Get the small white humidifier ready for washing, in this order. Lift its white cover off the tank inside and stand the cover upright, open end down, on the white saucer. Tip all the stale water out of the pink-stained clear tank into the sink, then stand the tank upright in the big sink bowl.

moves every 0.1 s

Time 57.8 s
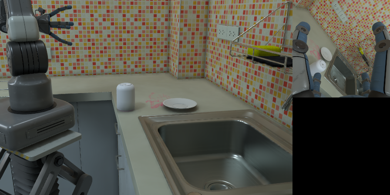C517 R421519557594507533534485407126t500427623i572500623m500572623r428500623e397474491

R501499499
Ri502500499r498500499
Ri509500496r491500496
Ri512500494r488500494
Ri520500488r480500488
hold
Ri512500491r488500491
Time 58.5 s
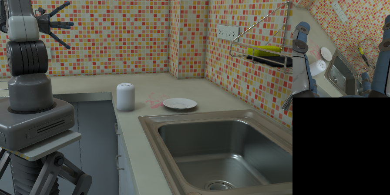C517 R421519557594507533534485407126t500427623i591500613m500572623r409500613e397474491

hold
hold
Rt500501500m500499500
R503501499503500502500t500512500m500488500
R506503500506501504500t500508502i501500499m500490503r499500499
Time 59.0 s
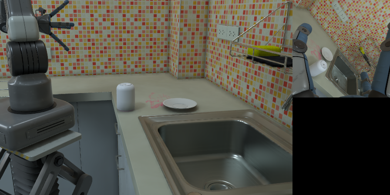C517 R422520557594507533534488407119t500434624i595500610m500566624r405500610e398474491

R510505501509502506500t500502500m500498500
R513508502512503509500t500501499m500498499
R517511502516504512500t500501499m500500498
R520514502519505514500t500503499i502500498m500499499r498500498
R523515502522506515500t500503500m500499500
